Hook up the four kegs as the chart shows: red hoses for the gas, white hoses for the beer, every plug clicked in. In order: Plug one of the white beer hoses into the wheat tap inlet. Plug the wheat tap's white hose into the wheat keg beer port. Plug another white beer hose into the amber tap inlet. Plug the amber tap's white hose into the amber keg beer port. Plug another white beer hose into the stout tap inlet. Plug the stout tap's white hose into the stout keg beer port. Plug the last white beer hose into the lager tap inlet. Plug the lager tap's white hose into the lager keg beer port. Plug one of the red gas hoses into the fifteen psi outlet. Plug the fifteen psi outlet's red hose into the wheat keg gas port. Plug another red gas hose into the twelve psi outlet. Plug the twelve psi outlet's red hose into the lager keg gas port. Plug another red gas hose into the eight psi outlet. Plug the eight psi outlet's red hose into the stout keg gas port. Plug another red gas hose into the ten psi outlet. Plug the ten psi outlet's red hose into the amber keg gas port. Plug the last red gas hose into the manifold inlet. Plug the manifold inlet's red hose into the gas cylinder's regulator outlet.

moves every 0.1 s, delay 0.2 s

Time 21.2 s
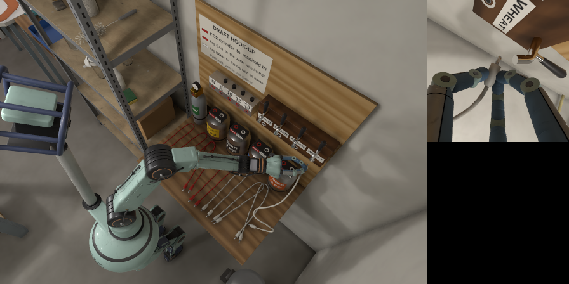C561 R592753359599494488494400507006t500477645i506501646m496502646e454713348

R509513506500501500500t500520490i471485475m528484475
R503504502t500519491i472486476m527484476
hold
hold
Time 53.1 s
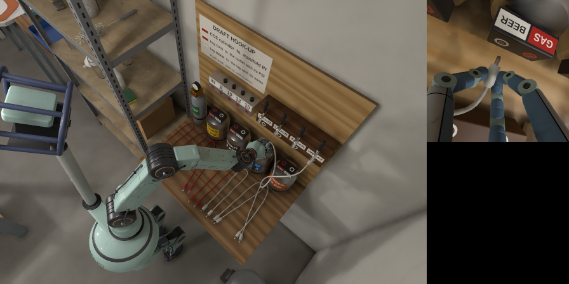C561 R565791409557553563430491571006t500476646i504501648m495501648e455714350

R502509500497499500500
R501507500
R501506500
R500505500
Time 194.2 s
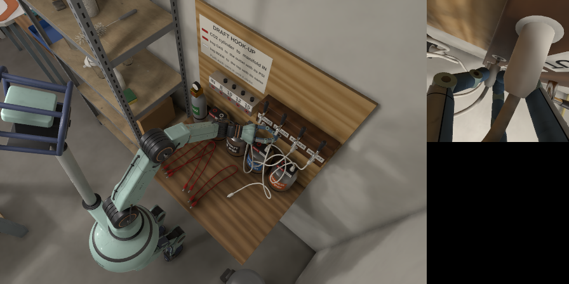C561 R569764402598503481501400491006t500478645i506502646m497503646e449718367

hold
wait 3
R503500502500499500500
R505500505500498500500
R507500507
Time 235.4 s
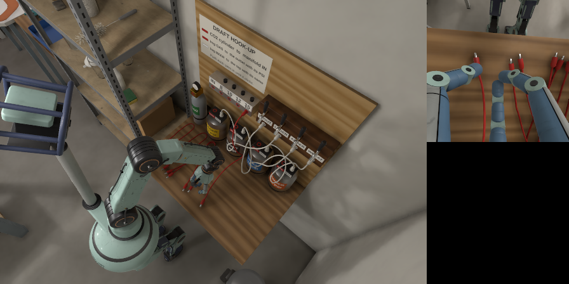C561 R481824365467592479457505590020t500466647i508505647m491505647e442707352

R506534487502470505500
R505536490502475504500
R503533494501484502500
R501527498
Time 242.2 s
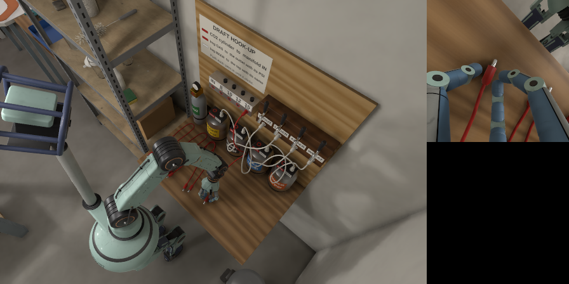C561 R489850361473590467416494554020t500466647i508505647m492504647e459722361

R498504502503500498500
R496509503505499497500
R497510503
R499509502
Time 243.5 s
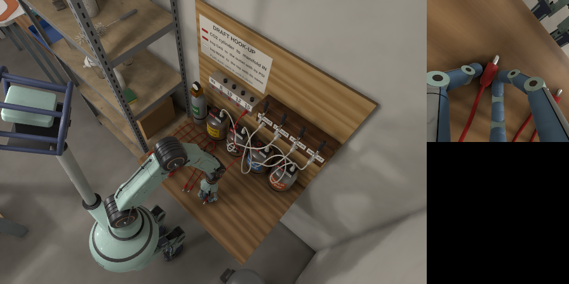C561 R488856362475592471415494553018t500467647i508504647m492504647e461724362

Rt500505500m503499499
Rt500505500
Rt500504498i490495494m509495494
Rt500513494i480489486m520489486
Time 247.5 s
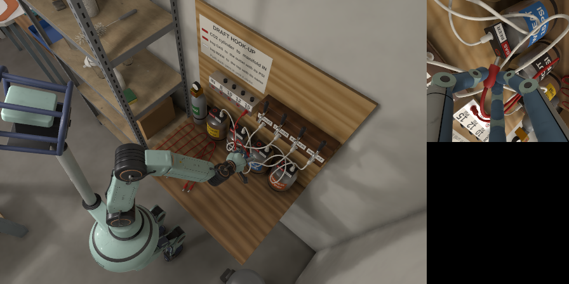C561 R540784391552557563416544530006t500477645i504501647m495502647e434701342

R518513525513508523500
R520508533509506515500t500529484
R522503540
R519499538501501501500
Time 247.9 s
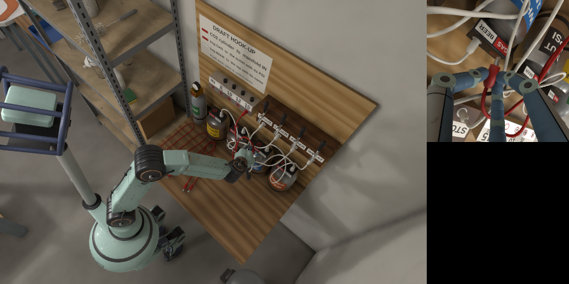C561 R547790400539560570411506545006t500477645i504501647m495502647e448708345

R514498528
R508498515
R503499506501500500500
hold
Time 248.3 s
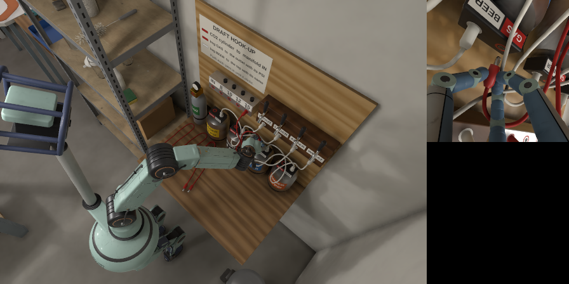C561 R555791415537560571412499548006t500477645i504501647m495502647e456715350

hold
hold
hold
hold
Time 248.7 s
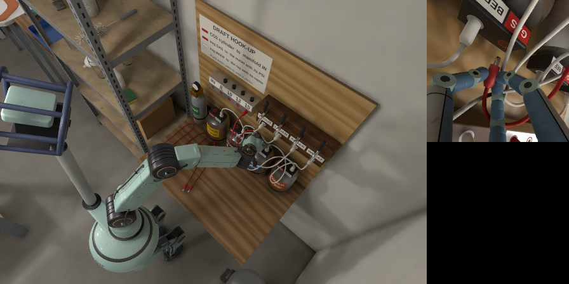C561 R556790416537559571412498547006t500477645i505501647m495502647e457716350

hold
hold
hold
hold
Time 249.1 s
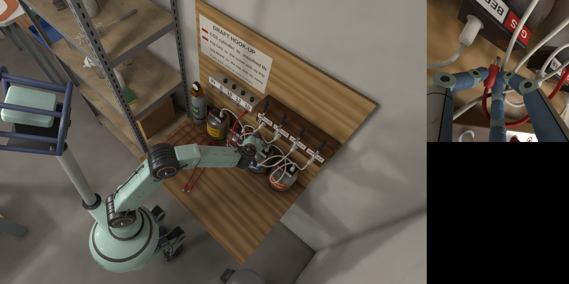C561 R556790416537559571412498548006t500477645i505501647m495502647e457716350

hold
hold
hold
hold
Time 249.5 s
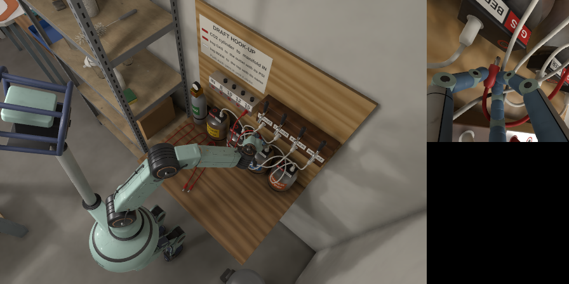C561 R556790416537559571412498548006t500477645i505501647m495502647e457716350

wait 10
R500502501
R500505501499501501500
R501508501499502503500
R501510501499502504500
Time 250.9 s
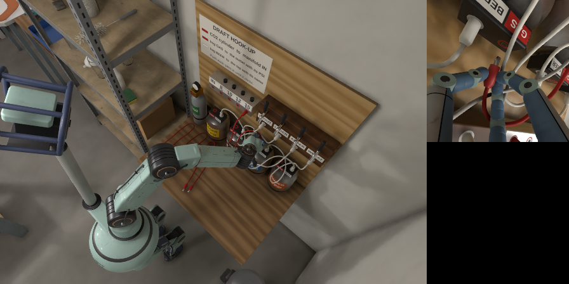C561 R556791416537559571412498548006t500477645i504501647m495502647e457716350

R501511502499502503500
R501510502499501502500
R500508501
R500507501
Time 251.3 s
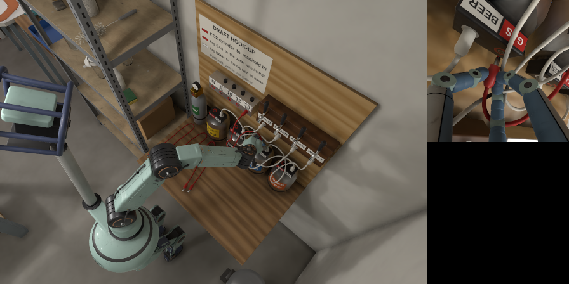C561 R556794417537561570414495550006t500477645i504501647m495502647e458717351

R500506501
hold
hold
hold
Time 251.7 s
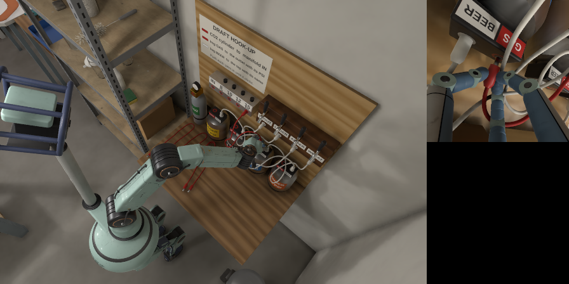C561 R556796417537562570414495550006t500477645i504501647m495502647e459718352

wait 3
R500499501
R500495501
R499493501
R499492500
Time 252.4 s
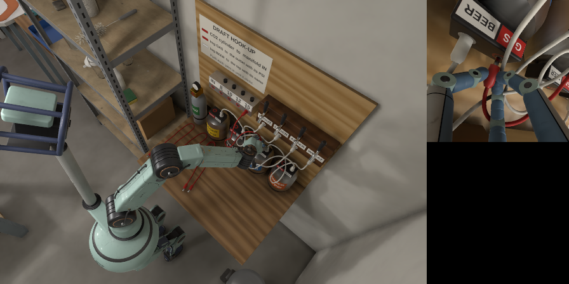C561 R556795417537562569414495550006t500477645i504501647m495502647e459718352

hold
hold
hold
hold
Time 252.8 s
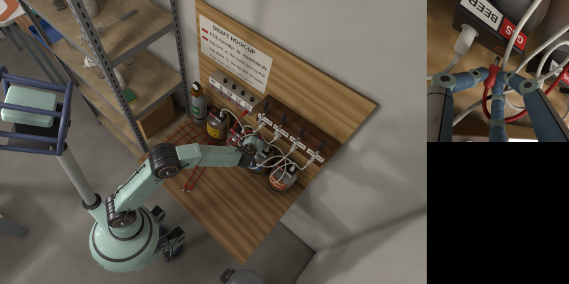C561 R556793417536562569414495550006t500477645i505501647m495502647e458717351

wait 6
R501500501
hold
R500500501
hold
R500503501
R501507501
R501508501
R501507501500500500500
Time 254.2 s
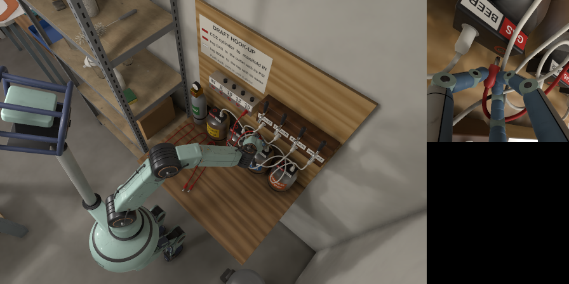C561 R556793417537562569414495550006t500477645i504501647m495502647e458717351

R500507501
R500506501500500500500
hold
R500503501
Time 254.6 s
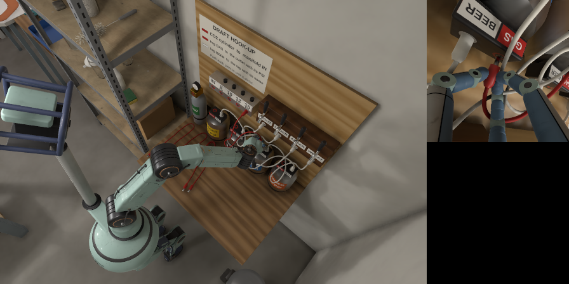C561 R556796417537562570414495550006t500477645i504501647m495502647e459718351

hold
hold
R500506502
R500509502
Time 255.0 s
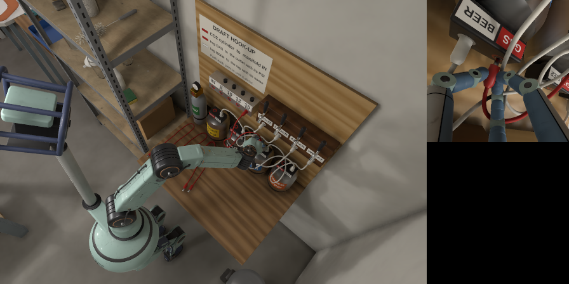C561 R556796417537561570414495550006t500477645i504501647m495502647e459718351

R501511502
R501512502
R501513502
R501512501
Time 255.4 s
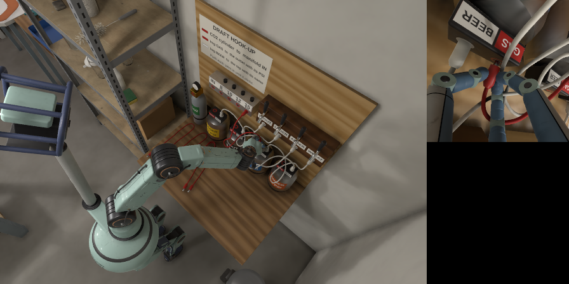C561 R556798416537561570414495550006t500477645i504501647m495502647e459718352

R501513502
R502513502m538480461
hold
R501512503
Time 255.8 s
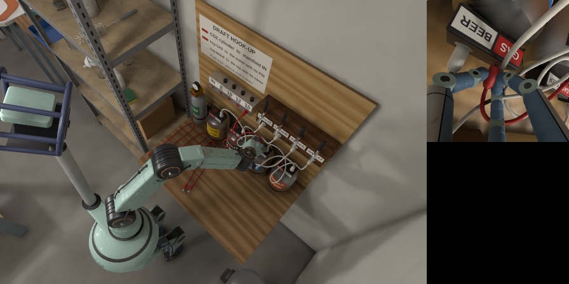C561 R556799416538561570414496550006t500477645i503502646m494502647e460719352

hold
R501509502
hold
hold
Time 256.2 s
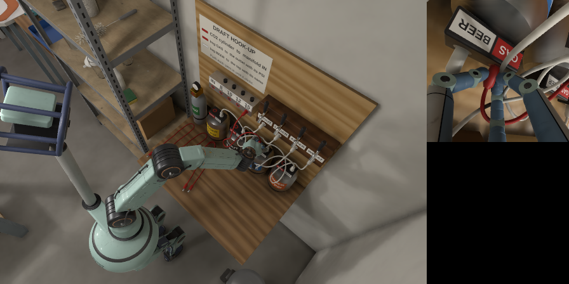C561 R556800416538561570414496550006t500477645i503502646m494502647e460719352

R501507502
R501505502
hold
R501505502
hold
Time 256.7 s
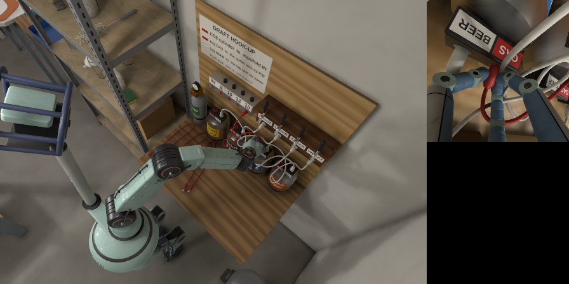C561 R556800416537561570414495550006t500477645i503502646m494502647e460719352

hold
Rt500492500i494497494m508497494
Rt500482500i505503501m497503500
Rt500483499i505503500
Rt500488500
Rt500498501
Rt500504503
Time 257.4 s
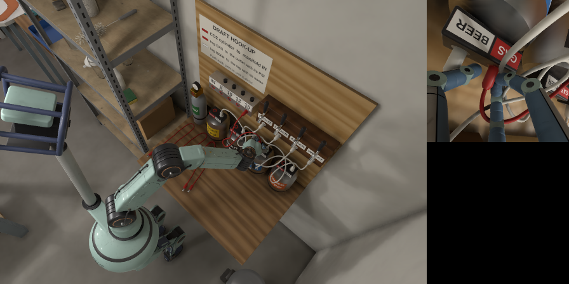C561 R556800417537562570414495550017t500465644i503502644m490503647e460719352

Rt500510504
Rt500514502
Rt500507500i509503505
Rt500498498i514504506
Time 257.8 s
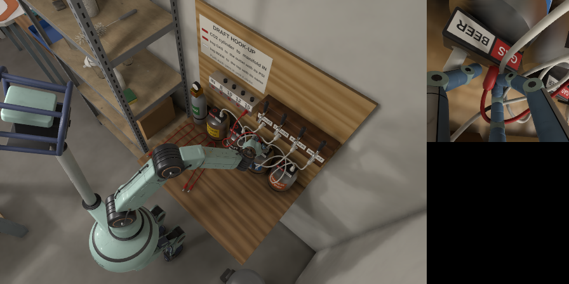C561 R556800417537562570414495550016t500468647i503503644m490504647e460719352

Rt500491496i518504507
Rt500490496i521504507
R500502500t500496499i524504507
R495496491t500501501i524504507
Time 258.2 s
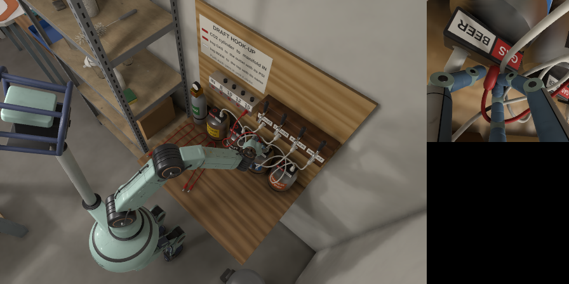C561 R557800416537562570414495550015t500471645i504504645m490505647e460719352

R490488480t500505503i524504507
R483479468t500503502i510502504
R479472460t500499501i497500500
R476468456i487499497
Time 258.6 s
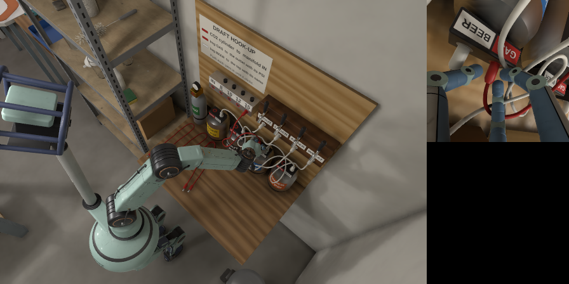C561 R555797413537561570414495550023t500469645i516505648m492505647e458716350

R474469455t500497501i489499497
R468475453
R464484454500500500500t500499500i497499498
R464491456502505501500
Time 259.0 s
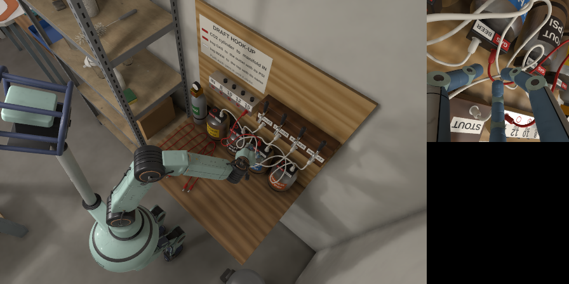C561 R545784395537561570414495551021t500468646i511506648m491505647e444706342

R468496459504511502500
R480503465508519504500
R492510471511526505500
R498516473511530505500
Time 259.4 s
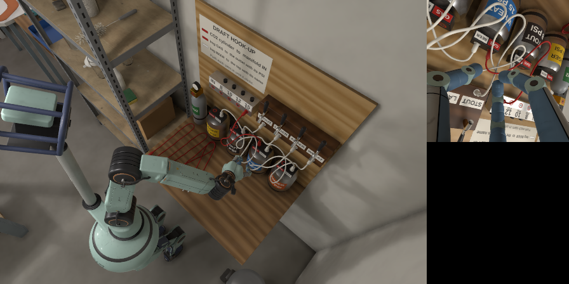C561 R530779376543559568418492557019t500467647i508505646m491505647e428698338

R498519473510530504500
R497521475508528503500
R497522478506527503500
R496524482504524504500
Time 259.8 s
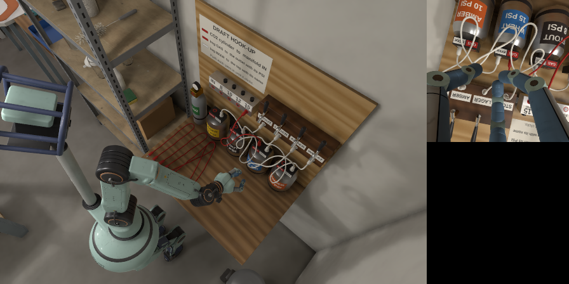C561 R529785363565552555449476583019t500467647i508505646m491505647e421696337

R494524485501522504500
R492526488498520506500
R488528492496517509500
R481531497493512514500
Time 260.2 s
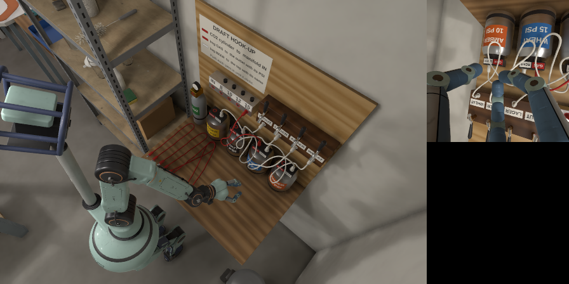C561 R527795354578553532483469594019t500467646i508505646m491505647e420696338

R473534502490506519500
R467534509487498524500
R466531512486491525500
R466528515485485525500
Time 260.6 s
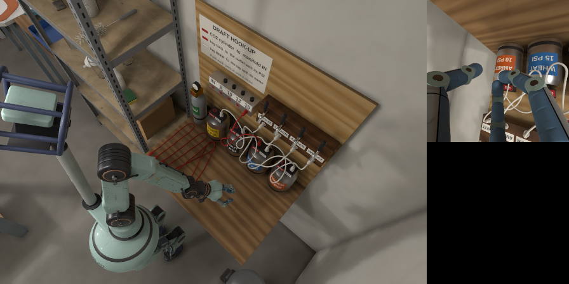C561 R519809352570570512505479598020t500467647i508505646m491505647e421696340

R466526517485481525500
R467523520486480525500
R469520520486479524500
R471518519486478523500
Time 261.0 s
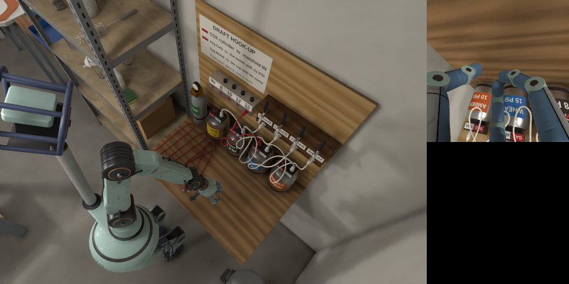C561 R502822358538592504489500599020t500467647i508505646m491505647e424698342

R471518519486478524500
R473517520486478524500
R474515520487478523500
R474514521488478524500
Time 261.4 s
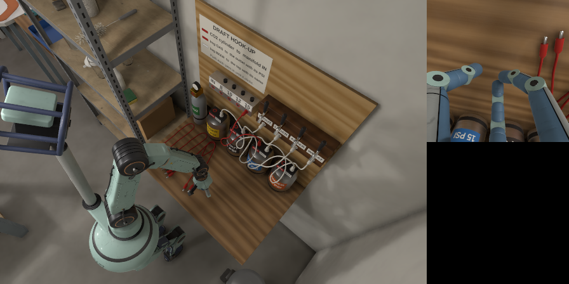C561 R488830366505599491456510589020t500467646i508505646m491505647e433702348

R475514520489479524500
R478516518490482523500
R481520516492485520500
R488525510495490513500
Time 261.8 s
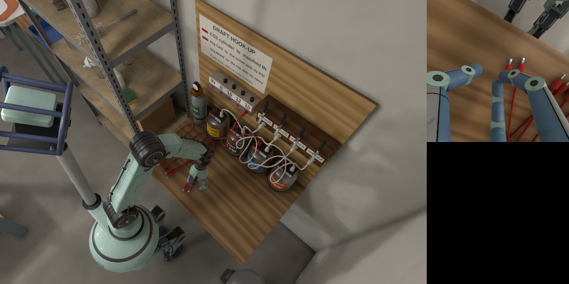C561 R475836374477592469427505568020t500467646i508505646m491505647e444711361

R495525503
R499516500
R500505500501500500500
hold
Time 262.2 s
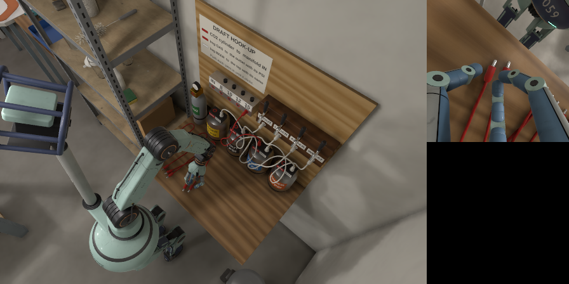C561 R469845378465583457418494556020t500467646i508505646m491505647e452723372

hold
R500506498500498500500
R499511498500495500500
R497512499
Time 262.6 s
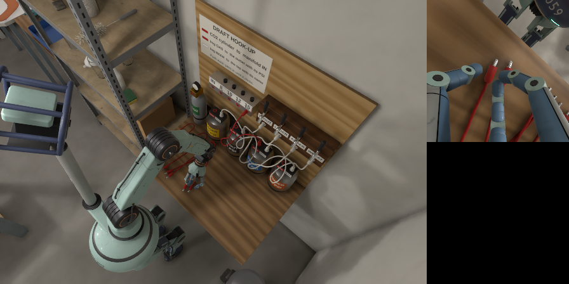C561 R469847378465584458418494556020t500467647i508505646m491505647e452723372

R497510501
R497509502
R496508502
R495507503
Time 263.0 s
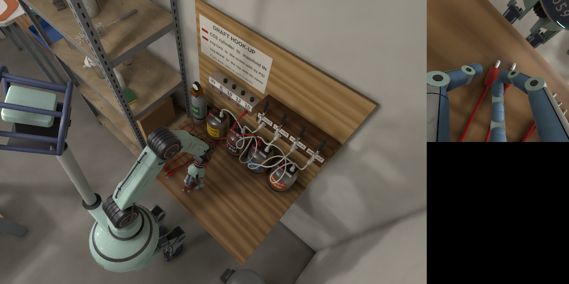C561 R469851377467584456415494553020t500467646i508505646m491505647e453726374

R496507503
R497508502
R497508501
hold
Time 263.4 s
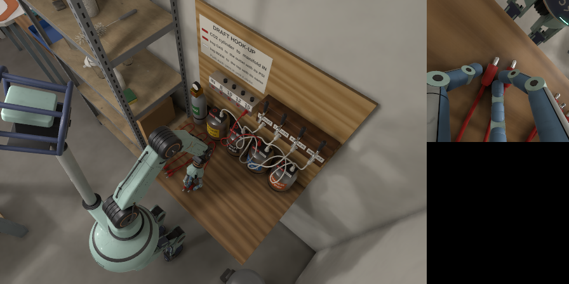C561 R467855378467584456415494553020t500467646i508505646m491505647e454728376

R499502500
Rm497502501
Rm496502501
Rm495503502
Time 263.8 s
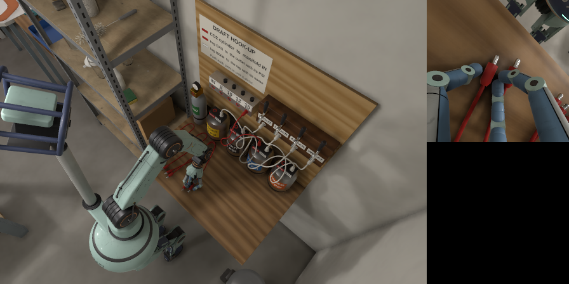C561 R466856379467584456415494553019t500466646i508505646m493504646e454728377

R500504500t500501500m494503503
R500505501t500502500
hold
hold
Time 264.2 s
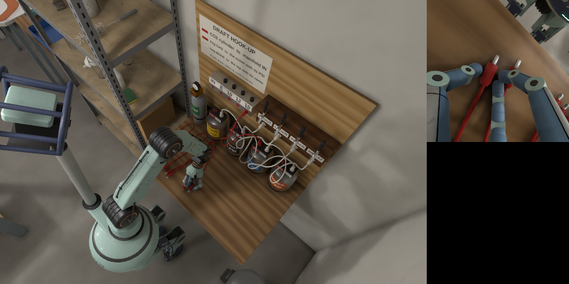C561 R466856379467584456415494553019t500466646i508505646m493505646e454729377

hold
hold
R499503501t500504501i496498501m502497501
R499502501t500504500i496498500
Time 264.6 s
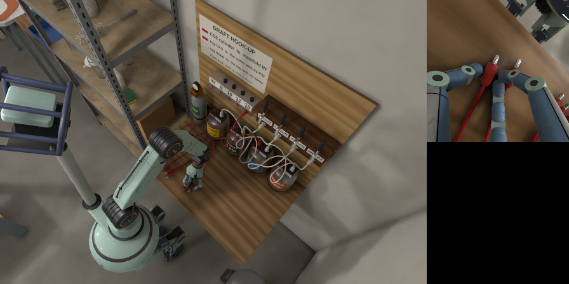C561 R466856379467584456415495553019t500467646i508505646m493505646e454729377

R499502500t500505500i495497500m503497500
Rt500506500i494497499m505497500
Rt500505500i493497499m505497500
Rt500506500
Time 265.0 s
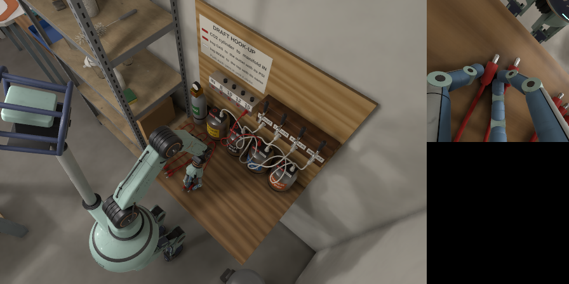C561 R466856379467584456415495553014t500469647i507503648m494503647e454729377

Rt500502499i493499497m503498498
Rt500510496i482493489m513493491
Rt500519492i472487479m523487481
Rt500525489i466483471m530483473
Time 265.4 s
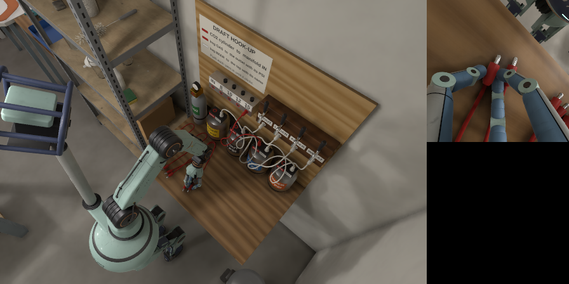C561 R466856379467584456415494553011t500473647i508502650m496502648e454728377

Rt500523489
hold
R500499501t500526486i463482466m533482468
R502488503t500529484i460480460m537480462
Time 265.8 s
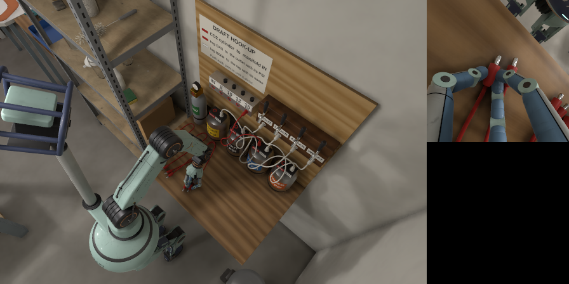C561 R466856379467584456415494553007t500476646i506500648m497501647e454729377

R504475507t500527485i462481462m535480464
R504463512502506503500t500521490i467484472m530483474
R504456515505513506500m529483474
R504454518509519510500t500524488i464482468m532482470
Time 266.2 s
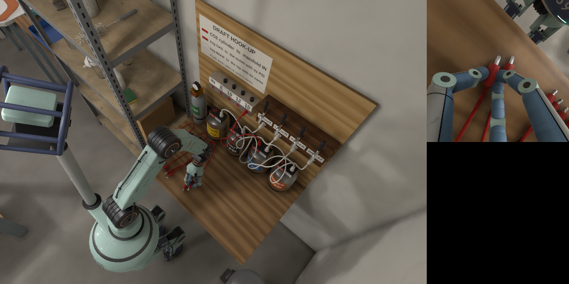C561 R467851381467584456415494553006t500477645i506500648m497502647e452726375

R503455521512523512500t500527486i462481463m535480465
R503455524514524514500t500530483i459479457m537479459
R503455526515524516500
R504455528516523516500m537479460
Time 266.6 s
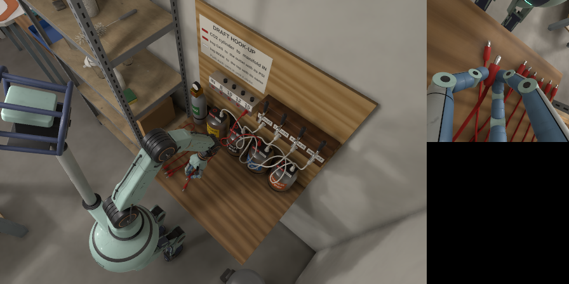C561 R468832389448583477433477571006t500477645i506501648m497502647e450718367

R504456528517522516500
R504456529519520516500
R505455530521518515500
R506454531521518514500
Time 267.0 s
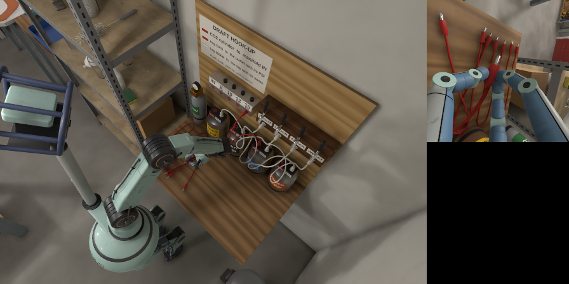C561 R469812402430570516467449579006t500477645i506501648m497502647e451715360

R506453530521517513500
R506450529521516512500
R505449528520516512500
R505448527518515512500
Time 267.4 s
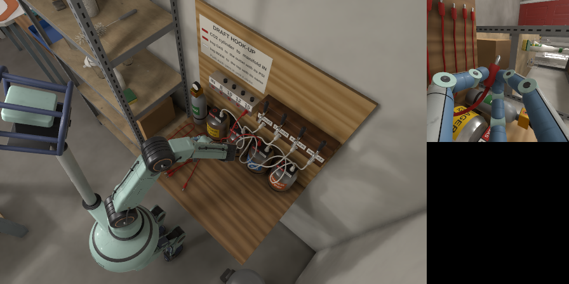C561 R471792416427545552499424565006t500477645i506501648m497502647e451713355

R506446525517514511500
R505444522514514510500
R504442519512513511500
R503441515510511512500
